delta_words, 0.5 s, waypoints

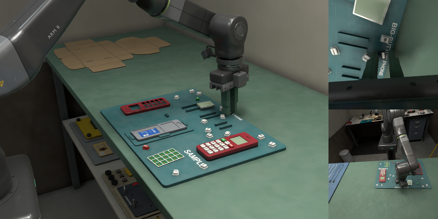R 150 485 1073, 0 100 0, 73 0 68, 18. Base. Camera 507, -3 40 91, 100 6 0

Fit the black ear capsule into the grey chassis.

R tipaway 0 close 11 B500500500
